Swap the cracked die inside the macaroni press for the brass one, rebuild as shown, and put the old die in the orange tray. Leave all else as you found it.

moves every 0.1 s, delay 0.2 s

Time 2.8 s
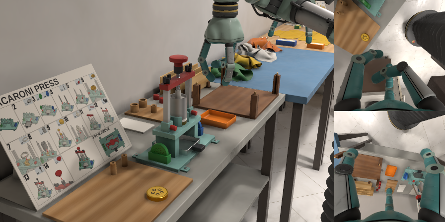C522 R611569599500600500425500434142t500418647i571541647m429541647e672526630 L536579501500600500575500566036t500471602i522488647m478488647e578536554

hold
R502498500
hold
hold
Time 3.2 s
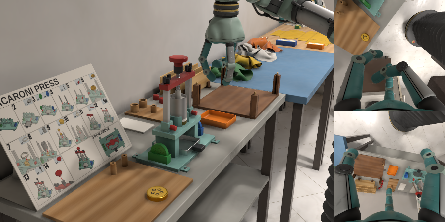C522 R618561601500600500425500434142t500418647i571541647m429541647e679520630 L536579501500600500575500566036t500471602i522488647m478488647e578536554

hold
hold
R502498499
R502498499
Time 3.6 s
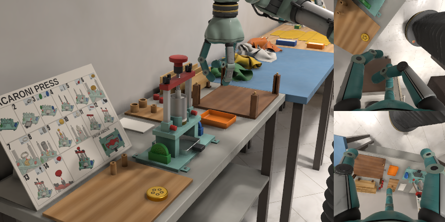C522 R618561601500600500425500434142t500418647i571541647m429541647e679520630 L536579501500600500575500566036t500471602i522488647m478488647e578536554

R502498499
R502498499
hold
hold
hold
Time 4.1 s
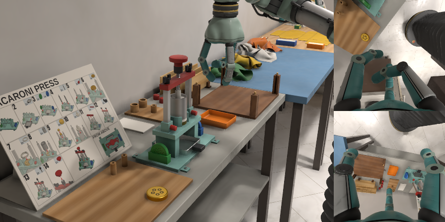C522 R618560601500600500425500434142t500418647i571541647m429541647e679520630 L536579501500600500575500566036t500471602i522488647m478488647e578536554

B502501503
B507504513
B515509529
B522514544
B529518557
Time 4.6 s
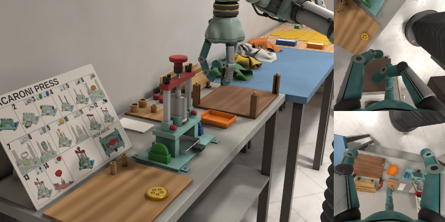C522 R616560601500600500426500433142t500418647i571541647m429541647e677519630 L536578500500600500574500567036t500471602i522488647m478488647e577537553

B534521567
R499499497 B536523572
B536523573
B535522570
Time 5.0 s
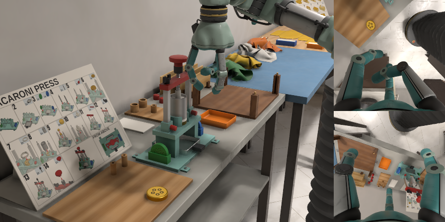C522 R589560594500600500437500422142t500418647i571541647m429541647e645520632 L526579482500600500563500578036t500471602i522488647m478488647e558537540

B532520563
B526517552
B519512538
B511506522
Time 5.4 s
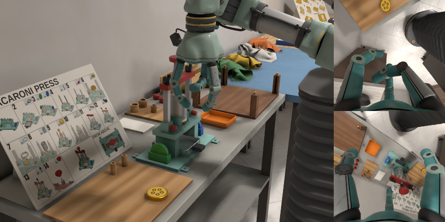C522 R558560578500600500454500411142t500418647i571541647m429541647e605519627 L518579455500600500546500589036t500471602i522488647m478488647e538536520

hold
hold
hold
hold
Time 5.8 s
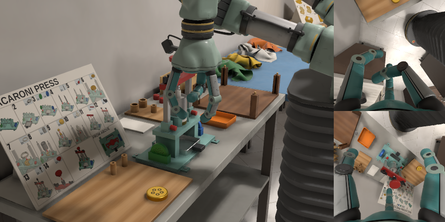C522 R547560570500600500461501408142t500418647i571541647m429541647e591519624 L516579445501600500539499592036t500471602i522488647m478488647e532536511

hold
hold
hold
hold
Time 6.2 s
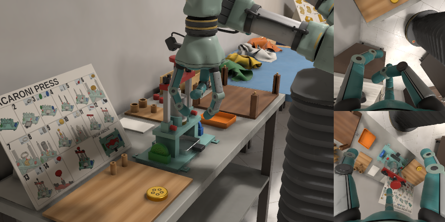C522 R548560571500600500461500408142t500418647i571541647m429541647e591520623 L517578446500600500539500592036t500471602i522488647m478488647e532536511

hold
hold
hold
hold
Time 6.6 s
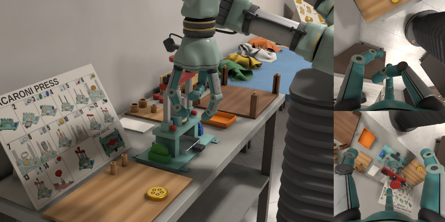C522 R547560571500600500461500408142t500418647i571541647m429541647e591520623 L517579446500600500539500592036t500471602i522488647m478488647e532536511

R501503500e499505499 L501503500e500505501
R501510500e499512499 L501510500e500512501
R502519500e499521500 L502519500e500521501
R502527500e498527500 L502526500e500527501
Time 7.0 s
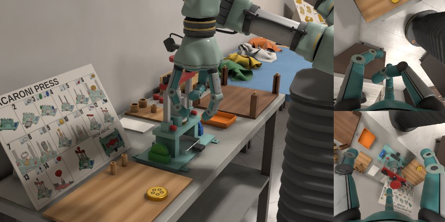C522 R547560571500600500461500408142t500418647i571541647m429541647e591520623 L517579446500600500539500592036t500471602i522488647m478488647e532537511

R502530500e498530501 L501530500e499530502
R501527500e498528500 L501527500e500528501
R501523500e499526499 L501523500e500526501
R502523499e499526499 L502522500e500525501
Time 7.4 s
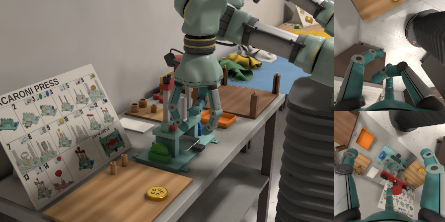C522 R548570571500600500461500408142t500418647i571541647m429541647e590529624 L517588446500600500539500592036t500471602i522488647m478488647e532546512

R502523499e499525499 L502522500e500525501
R502520500e499523499 L501520500e501522501
R501513500e501517497 L501513500e501517500
hold
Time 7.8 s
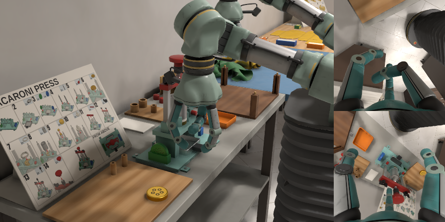C522 R548579571500600500461500408142t500418647i571541647m429541647e590538624 L517597446500600500539500592036t500471602i522488647m478488647e532555512

hold
hold
hold
hold
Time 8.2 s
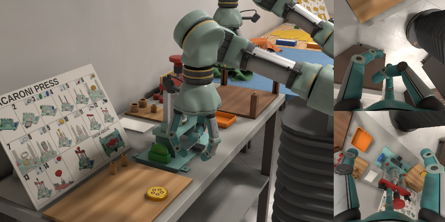C522 R547582571500600500461500408142t500418647i571541647m429541647e591542623 L517601446500600500539500592036t500471602i522488647m478488647e532559511

hold
L494494491492502499500
L488487482485505499500
L483482476480507498500
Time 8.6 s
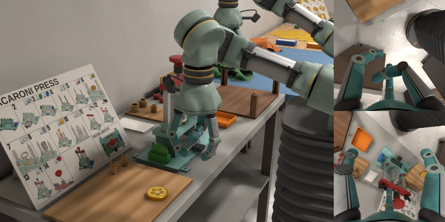C522 R548583571500600500461500408142t500418647i571541647m429541647e591542623 L517601446500600500539500592036t500471602i522488647m478488647e532559511

L482480476479507498500
L482479477478507497500
L483478479478507497500
L483476480478507497500
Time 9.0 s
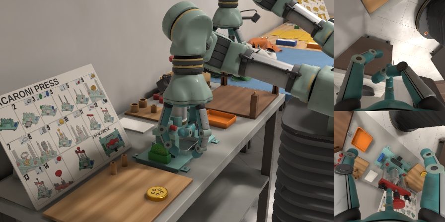C522 R547583571500600500461500408142t500418647i571541647m429541647e591542623 L511596438502598479546518587036t500471602i522488647m478488647e531565511

L483475481478507498500
L482475483478507498500
L482475484478507497500
L482474486478507497500
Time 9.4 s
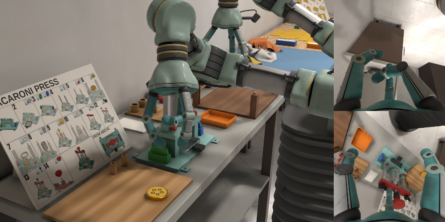C522 R548583571500600500461500408142t500418647i571541647m429541647e591542623 L505587430502588453554539575036t500471602i522488647m478488647e528573510

L482473487478507498500
L483473489479507498500
L483473489479507498500
L484473490478507497500
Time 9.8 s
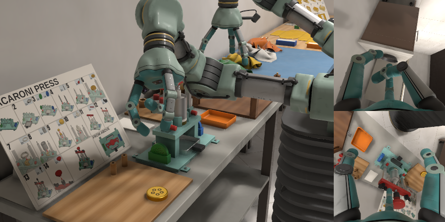C522 R547583571500600500461500408142t500418647i571541647m429541647e591542623 L497578423500572430561555557036t500471602i522488647m478488647e527582507

L484474491478507497500
L485474493478507498500
L485474494478507498500
L486474495478507498500
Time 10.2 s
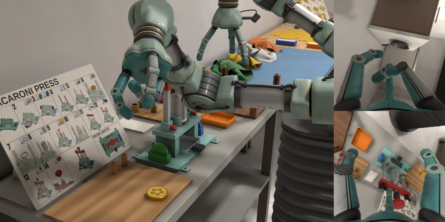C522 R548583571500600500461500408142t500418647i571541647m429541647e591542623 L491568419496551414568565535036t500471602i522488647m478488647e525590503

L486475495478506498500
L487475496478506498500
L488476497478507498500
L489477498478507497500
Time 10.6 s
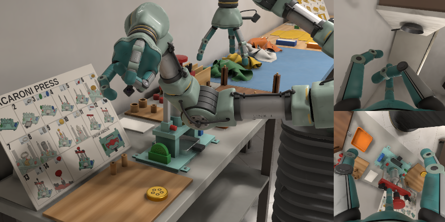C522 R548583571500600500461500408142t500418647i571541647m429541647e591542623 L484558417489526404572569510036t500471602i522488647m478488647e524599497

L489477499478507497500
L489478499478506497500e502526469
L490479500478506497500
L491481500478506497500
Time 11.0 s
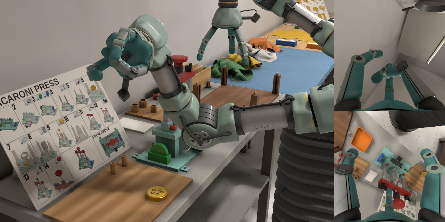C522 R548583571500600500461500408142t500418647i571541647m429541647e591542623 L479549416481499402574566485036t500471602i522488647m478488647e524608489

L491482501478507496500
L492483501478507496500
L493484501478507496500
L494485501478507496500
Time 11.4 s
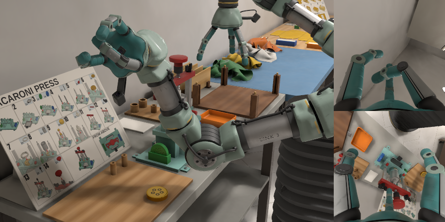C522 R547583571500600500461500408142t500418647i571541647m429541647e591542623 L475541416473474407575555463036t500471602i522488647m478488647e526617477

L495486501478507496500
L496487501479507495500
L496488501479507495500
L497488502479507495500
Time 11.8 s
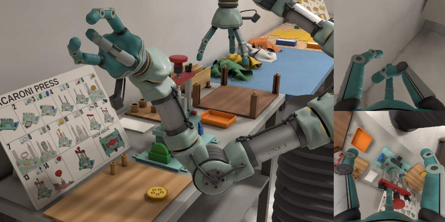C522 R547583571500600500461500408142t500418647i571541647m429541647e591542623 L471536417464452420573538443036t500471602i522488647m478488647e529624463

L498489502479507495500
L500490504479507494500
L501490505479507493500
L502490506479508493500
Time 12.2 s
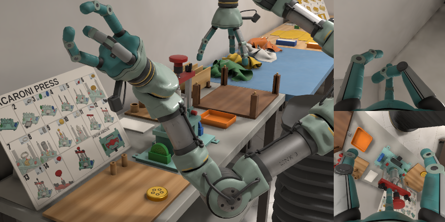C522 R547583571500600500461500408142t500418647i571541647m429541647e591542623 L469531418454436439569517430036t500471602i522488647m478488647e534627445

L502490507480508493500
L503492508480509492500
L503492510481509491500
L504493512481509490500
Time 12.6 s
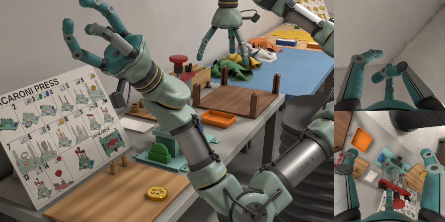C522 R547583571500600500461500408142t500418647i571541647m429541647e591542623 L469528420443427462563492422036t500471602i522488647m478488647e543626426

L505493514482509490500
L506494516482509489500
L508495517482509489500
L509496518482508488500
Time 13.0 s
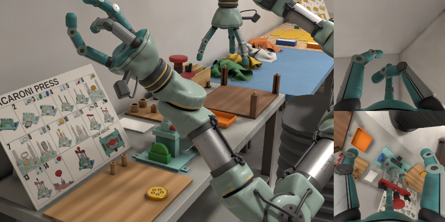C522 R547583571500600500461500408142t500418647i571541647m429541647e591542624 L469527425432428487551466421036t500471602i522488647m478488647e553617407

L509497519483508487500
L510497521483508487500
L512498523483508486500
L513499524484508486500
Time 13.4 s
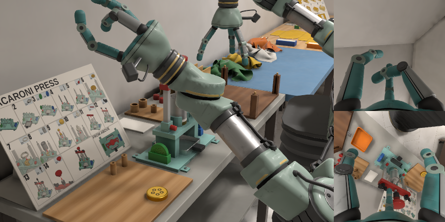C522 R548583571500600500461500408142t500418647i571541647m429541647e591542624 L471526431421439509536442427036t500471602i522488647m478488647e566600392

L514500525484508486500
L516501526484507487500
L517503527483507487500
L518506530483507486500
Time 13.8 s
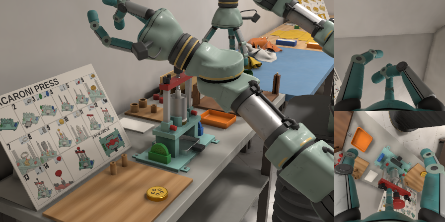C522 R548583571500600500461500408142t500418647i571541647m429541647e591542624 L475527440414457528518424438036t500471602i522488647m478488647e572589387

L518508531483507485500
L519512532482506486500
L519515532482506486500
L519519531482506487500
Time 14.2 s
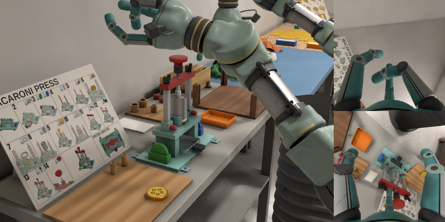C522 R547583571500600500461500408142t500418647i571541647m429541647e591542624 L480530451412480542499411455036t500471602i522488647m478488647e572584387

L518522530482506487500
L517525529482506487500
L517527529481506487500
L518531528481506488500
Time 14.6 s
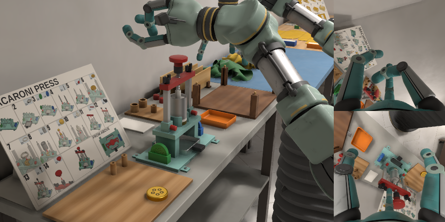C522 R547583571500600500461500408142t500418647i571541647m429541647e591542624 L486538462414505550481405477036t500471602i522488647m478488647e570578388

L518533526481507488500
L518536524482507488500
L518537522482508488500
L519540519482508488500
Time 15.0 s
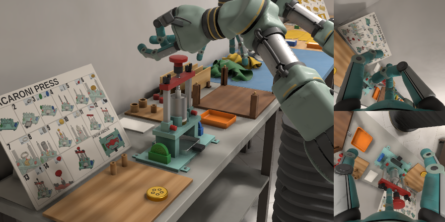C522 R547583571500600500461500408142t500418647i571541647m429541647e591542623 L493550472420530553466406501036t500471602i522488647m478488647e567570390

L520541517482509489500
L521543514482509488500
L522544512483509488500
L524544508484509487500e491493508
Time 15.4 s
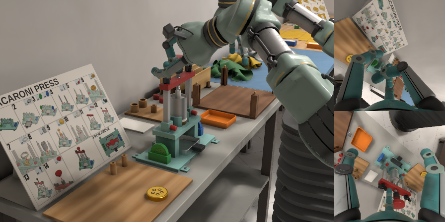C522 R547583571500600500461500408142t500418647i571541647m429541647e591542623 L499565479432553551454415526036t500471602i522488647m478488647e565564392

L526544506484510487500
L527544502484510486500
L529544500485510486500
L531543496486509485500
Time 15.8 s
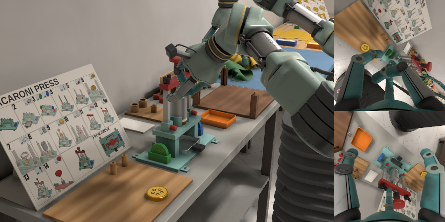C522 R547583571500600500461500408142t500418647i571541647m429541647e591542623 L508583483447572545446431548036t500471602i522488647m478488647e563562394

L533541494487509484500
L524528495491506488500
L513513498495503494500
hold
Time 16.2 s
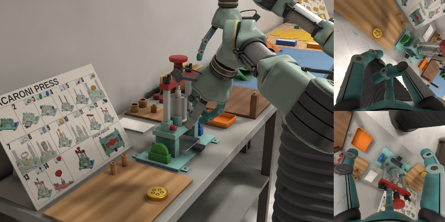C522 R547583571500600500461500408142t500418647i571541647m429541647e591542623 L519600481467588535442452566036t500471602i522488647m478488647e561561395

hold
L501498500
hold
hold
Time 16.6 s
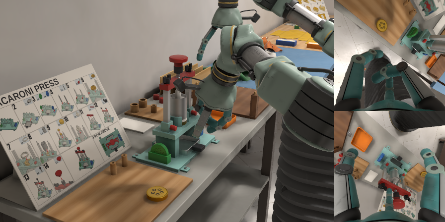C522 R547583571500600500461500408142t500418647i571541647m429541647e591542623 L522604481473591532441458569036t500471602i522488647m478488647e561560396

L501498499
L501498498500499500500
L501499497501498500500
L500499495
L500499493501497501500
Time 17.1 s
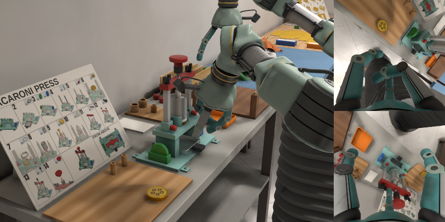C522 R547583571500600500461500408142t500418647i571541647m429541647e591542623 L522603480473591532441458569036t500471602i522488647m478488647e561561396

L500499492501496500500e505502497
L500500492501496500500e507501495
L499499491501496500500e507502495
L499500490501495500500e506506495
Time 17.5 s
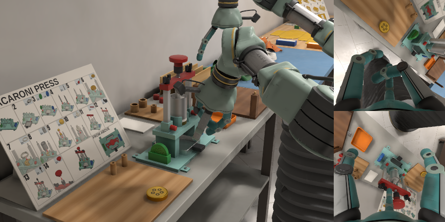C522 R547583571500600500461500408142t500418647i571541647m429541647e591542623 L521604477472590532438457566036t500471602i522488647m478488647e563563394

L500501490502494500500e508506494
L500502490502494500500e508507494
L500502490503495500500e508510494
L500503491503495499500e506511495
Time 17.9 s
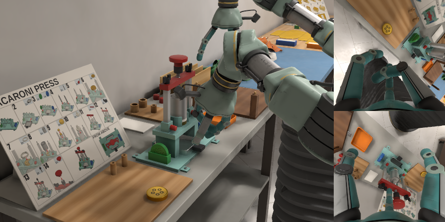C522 R547583571500600500461500408142t500418647i571541647m429541647e591542623 L521604474470590532434456561036t500471602i522488647m478488647e565565392

L500503492503495499500e506510495
L500505494503495499500e504512496
L500505496504496499500e504514496
L501506498505496498500e502517497
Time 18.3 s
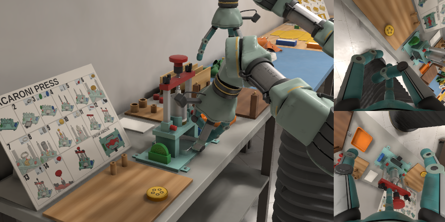C522 R547583571500600500461500408142t500418647i571541647m429541647e591542623 L520606470468589534430454555036t500471602i522488647m478488647e568570389

L501506500505497498500e501517497
L501506502504497498500
L500507504504498498500
Re499501499 L500507507504499498500e493518503
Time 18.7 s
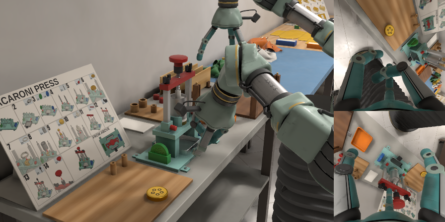C522 R547583571500600500461500408142t500418647i571541647m429541647e591542623 L519609470469587538427453548036t500471602i522488647m478488647e569576388

L501507510504500499500e490522504
L501505513504501499500e487519505
L501505515503502499500e485518507
L500503517503502499500e483515510
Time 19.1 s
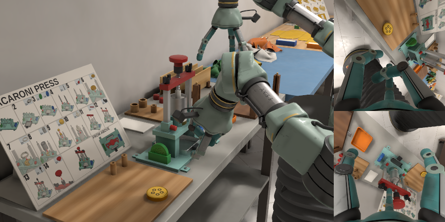C522 R547583571500600500461500408142t500418647i571541647m429541647e591542623 L519611473470586542425452545036t500471602i522488647m478488647e568581389

L500502518502503500500e483512510
L500501519501503500500e481509512
L501500520500503500500e479506514
L501499521500504500500e480503513
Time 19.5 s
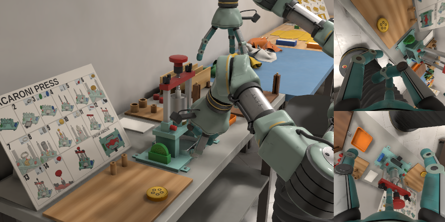C522 R547583571500600500461500408142t500418647i571541647m429541647e591542623 L519613479472585546426451546036t500471602i522488647m478488647e563586392

L501498520499504501500e480501514
L501497519499504501500e481499514
L501496518498504502500e482496513
L501495517497504502500e482491514
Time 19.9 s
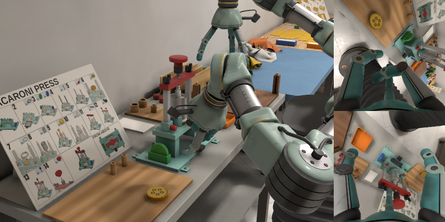C522 R547583571500600500461500408142t500418647i571541647m429541647e591542623 L518613486474585546428451550036t500471602i522488647m478488647e556587396

L501495516497504503500e484489513
Re499501500 L501495515496503503500e485489513
Re499501499 L501495513496503503500e486489513
L500494511496503503500e488487513
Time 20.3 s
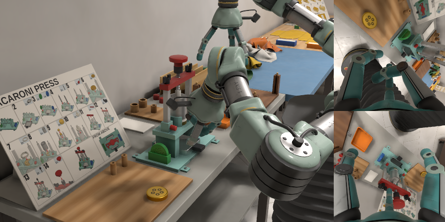C522 R547583571500600500461500408142t500418647i571541647m429541647e591542623 L518612492474586545432451555036t500471602i522488647m478488647e550585401

L500494509496502503500e490485511
L500494508496502503500e491485510
L500494507496501503500e491488510
L500494505496501503500e493487509
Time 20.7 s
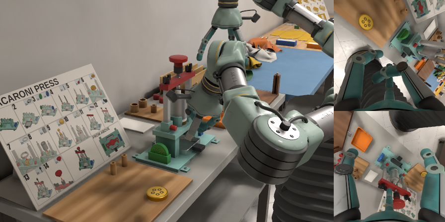C522 R547583571500600500461500408142t500418647i571541647m429541647e591542623 L518611496473587541436452559036t500471602i522488647m478488647e545580405

L500494504496501503500e494489507
L500495503497501503500e496489506
L500495503497501502500e496490505
L500496502498500502500
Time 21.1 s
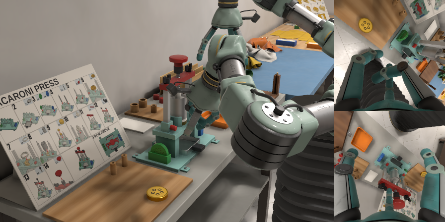C522 R547583571500600500461500408142t500418647i571541647m429541647e591542623 L517609498470588537438452563036t500471602i522488647m478488647e543575408

L500496501498500501500
hold
L501498501499500501500
hold
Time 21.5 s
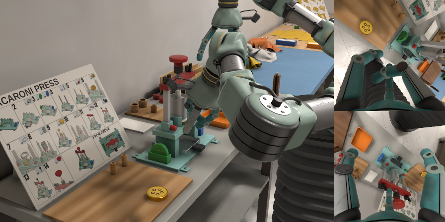C522 R547583571500600500461500408142t500418647i571541647m429541647e591542623 L517608498468588535439453564036t500471602i522488647m478488647e542572409

hold
hold
R492491499500507501500t500505500i496498500m504498500 L499502514499501499500
R481482497499514502500t500512500i490494500m510494500 L495506529498502498500
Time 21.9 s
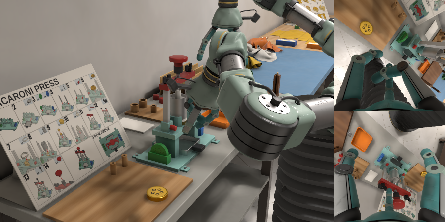C522 R547583571500600500461500408142t500418647i571541647m429541647e591542623 L517608498468588534440453565036t500471602i522488647m478488647e542571410

R471477495499520502500i490494500m510494500 L493512546e469494543
R467478493499522503500t500509499i491495499m509495499 L493515553500499500500e468498550
R463482490499522503500t500506500i491495500m509495500 L497515553503493504500e471500550
R460487486499522503500t500505500i490495500m510495500 L502514547506488508500e476503547
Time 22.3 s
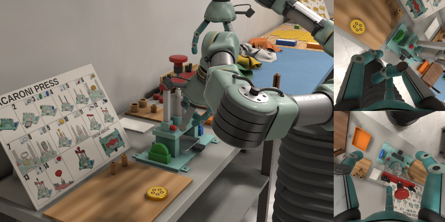C522 R540577569499600499445499416124t500430647i561535647m439535647e589539619 L514612509470590533440455566036t500471602i522488647m478488647e536570418

R454495482499522503500t500506500i490494500m510494500 L506512542508484510500
R451500479499522504500t500507500i490494500m510494500 L507512538508484510500
R456503481499519503500t500508500i490494500m510494500 L505510534508484509500
R465503486499515503500t500508500i496498500m504498500 L504508529507486508500
